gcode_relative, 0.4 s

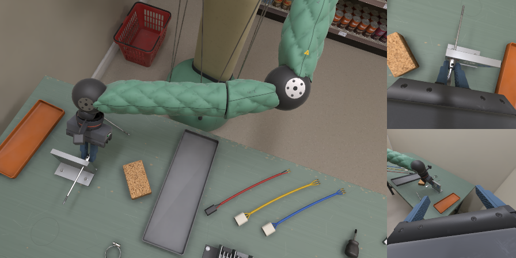R 698 -455 361, 69 68 -23, 71 -58 40, 110. L 884 -37 76, 49 9 -87, 18 -98 0, 16. Camera 993 280 847, -41 -11 -91, -48 87 11

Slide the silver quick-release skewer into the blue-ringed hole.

T1 G91 G1 X0.3 Y-0.1 Z-0.2
T2 G91 G1 X-20.2 Y-3.7 Z0.3 A0.0 B0.0 C0.0 S0.0
